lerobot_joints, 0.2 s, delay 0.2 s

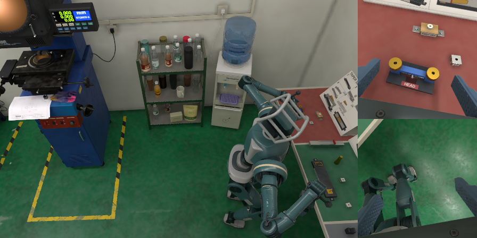R joints 13 94 25 135 -58 113 -116, 243 -332 212, 0 1 -100, -21 -98 -1, 110. L joints 75 137 -96 137 -124 26 34, 281 519 85, 74 21 -64, 23 -97 -5, 110. Torso joints 337. Base. Camera -226 -1044 1654, -18 61 -77, 97 24 -3
{"right_j1.pos": 12.9, "right_j2.pos": 93.7, "right_j3.pos": 24.8, "right_j4.pos": 135.1, "right_j5.pos": -58.4, "right_j6.pos": 112.5, "right_j7.pos": -115.6, "right_grip.pos": 100, "left_j1.pos": 75.5, "left_j2.pos": 137.0, "left_j3.pos": -95.7, "left_j4.pos": 136.9, "left_j5.pos": -124.1, "left_j6.pos": 25.6, "left_j7.pos": 33.9, "left_grip.pos": 100, "t1.pos": 337.5, "forward.pos": 0.0, "left.pos": 0.0, "turn_left.pos": 0.0}

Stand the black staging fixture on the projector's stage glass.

{"right_j1.pos": 12.9, "right_j2.pos": 93.7, "right_j3.pos": 24.8, "right_j4.pos": 135.1, "right_j5.pos": -58.5, "right_j6.pos": 112.5, "right_j7.pos": -115.6, "right_grip.pos": 100, "left_j1.pos": 90.8, "left_j2.pos": 141.7, "left_j3.pos": -110.2, "left_j4.pos": 137.3, "left_j5.pos": -138.9, "left_j6.pos": 21.7, "left_j7.pos": 38.6, "left_grip.pos": 100, "t1.pos": 337.5, "forward.pos": -0.1, "left.pos": 0.1, "turn_left.pos": 0.0}
